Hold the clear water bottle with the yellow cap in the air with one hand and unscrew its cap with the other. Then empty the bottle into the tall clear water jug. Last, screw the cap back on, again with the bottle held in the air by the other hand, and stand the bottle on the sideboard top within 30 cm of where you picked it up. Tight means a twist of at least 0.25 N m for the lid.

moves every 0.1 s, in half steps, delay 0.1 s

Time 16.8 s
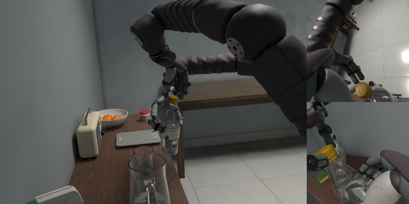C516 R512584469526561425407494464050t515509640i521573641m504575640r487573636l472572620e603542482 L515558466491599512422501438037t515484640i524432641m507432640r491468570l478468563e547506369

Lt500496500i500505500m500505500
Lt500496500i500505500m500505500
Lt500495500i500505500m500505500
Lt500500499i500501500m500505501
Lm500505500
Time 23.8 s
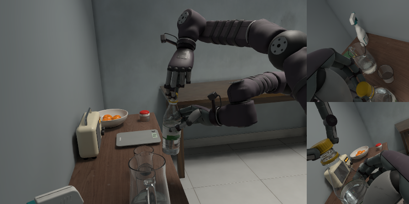C516 R513584469409541503498488599050t516509640i521573641m504575640r488572635l472572620e630560502 L516555466491599511534493594023t514478640i524439640m506441640r491464557l477464551e584519411

hold
hold
L502478493
R499496494 L506456490
R485488483508496498500 L508440483
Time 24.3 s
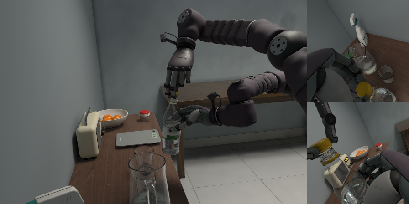C516 R513584470409541503498488599050t516509640i521573641m504575640r488572635l472572620e630560502 L516554466491599511534493594023t514478640i524439640m506441640r491464557l477464551e583519411

R471482466514490497500 L513438478500502502500
R456478441525488494500e442476474 L515454471500506502500
R449482422533486492500e422470460 L517472469500508502500
R447486412541488490500e411468452 L512488474500508500500
R451490411543490489500e412466446
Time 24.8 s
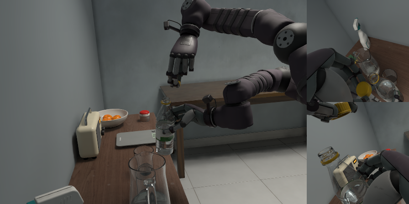C516 R504582458411545504490471595050t516509640i521573641m504575640r488572635l472572620e618555497 L518544461490599511537493593023t514478640i524439640m506441640r491464557l477464551e586514406

R457490420545492489500t499529495r500496499e420466444
R463492427545494491500e428468444
R469492434545494491500
R474492440546494493500
R479492450546494493500
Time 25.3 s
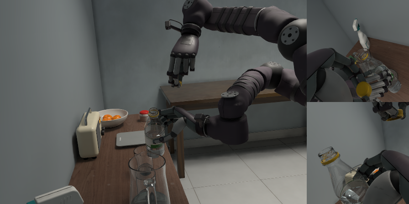C516 R497581444414548514482444581050t516509640i521573641m504575640r487572635l472572620e604548485 L519544461491599511538493592023t514478640i524439640m506441640r491464557l477464551e587513405

R483492457546496493500
R487494466542496493500
R491494473540498494500
R496494483534498495500 Lt503480495
R498494486528498497500
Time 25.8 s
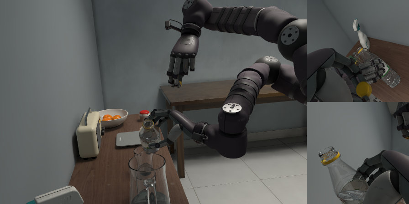C516 R494580439415547525478425563050t516509640i521573641m504575640r487572635l472572620e598543478 L519544460491599511538493592023t514478640i524439640m506441640r491464557l477464551e587513405

hold
hold
hold
hold
hold
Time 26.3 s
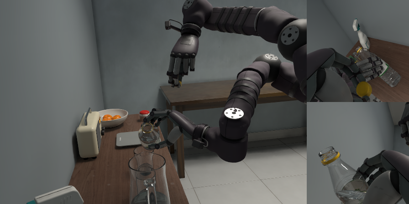C516 R494580438416545529476420555050t516509640i521573641m504575640r487572635l472572620e597540476 L519544461491599511538493592023t515478640i524439640m506441639r491464557l477464551e587513405

hold
R503498497502500500500
Re499508504
hold
hold
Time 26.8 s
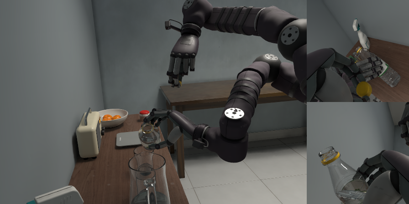C516 R494580438416545529476420555050t516509640i521573641m504575640r487572635l472572620e597541476 L519544460491599511538493592023t515478640i524439640m506441639r491464557l477464551e587513405

hold
hold
R499498504516502500500
R494500510531502498500
R494498510541502498500
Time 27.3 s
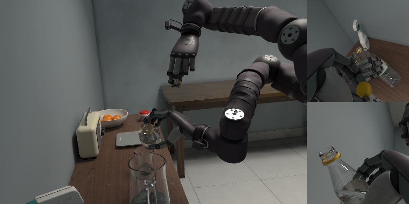C516 R494580438416544531476418552050t516509640i521573641m504575640r487572635l472572620e597541476 L519544461491599511538493592023t515478640i524439640m506441639r491464557l477464551e587513405

R498496507543502497500
R500492502543502499500
R502492501543500499500
R500490502543500499500
R501490504539500498500
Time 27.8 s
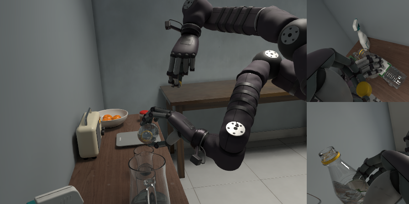C516 R493579441417532545476406522050t516509640i521573641m504575640r487572635l472572620e595536471 L519544460491599511538493592023t515478640i524439640m506441639r491464557l477464551e587513405

R502490501535500499500t501532494i499481495m500490498r500497500l500497500
R502492501529500499500
R502492500525500500500
R502492500520500499500
R501492498518500499500
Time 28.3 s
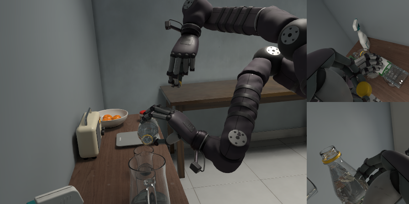C516 R493577441417523551475403503049t517509640i521573641m504574640r487572636l472569620e595533468 L519544461491599511538493592023t515478640i524439640m506441639r491464557l477464551e587513405

R501492498518500499500
R501490498519500501500
R501488498518500499500t500533493i499481495r501496499
R501486496518500499500
R500484494518500499500
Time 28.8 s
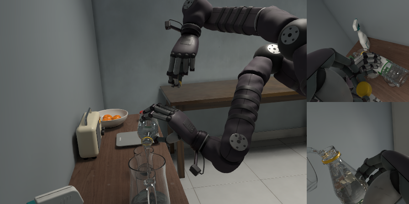C516 R493575442417517553475404491049t517509640i521573641m504574640r487571636l472569620e595531467 L519544461491599511538493592023t515478640i524439640m506441639r491464557l477464551e587513405

R502486493518500499500e501494496
R502486493518500499500
R503486495518500499500
R501486496518500499500
R500486494518500499500
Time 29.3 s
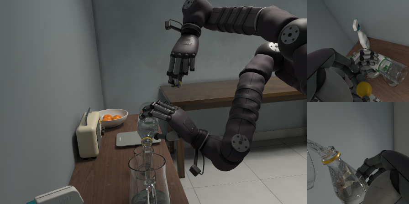C516 R493572441417510555474406478049t517509640i521573641m504574640r488572636l472569620e596529465 L519544460491599511538493592023t515478640i524439640m506441639r491464557l477464551e587513405

R500486492519500501500 Lm500506498
R501484489521500501500
R501482489523500500500
R501480487523500500500
R501480487522500498500
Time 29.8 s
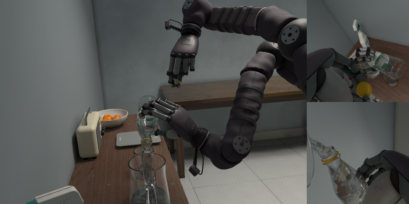C516 R493569439417502556474410465049t517509640i521573641m504574640r488572636l472569620e596527463 L519544460491599511538493592023t515478640i524439640m506441640r491464557l477464551e587513405

R500480485524500498500
R500480485525500500500
R502482485525500500500
R502482483525500500500
R502482483525500500500
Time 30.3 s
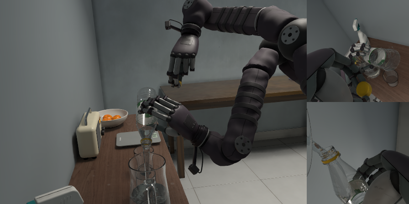C516 R493564436417492555474418449049t517509640i521573641m504574640r488572636l472569620e597522460 L519544460491599511538493592023t515478640i524439640m506441640r491464557l477464551e587513405

R500482484522500498500
R500484484522500498500
R501486487518500499500
R501490489515500500500
R502492491510500499500
